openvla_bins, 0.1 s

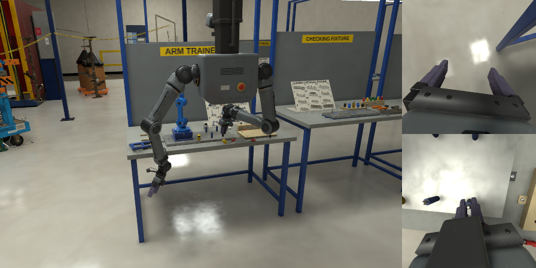R 171 -12 2104, -15 81 57, 87 -17 47, 13. L -325 397 1828, -41 91 9, 16 -3 99, 94. Base. Camera 1456, -2 -95 -31

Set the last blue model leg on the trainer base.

128 129 128 128 128 128 1 128 128 128 128 128 128 255 128 128 128
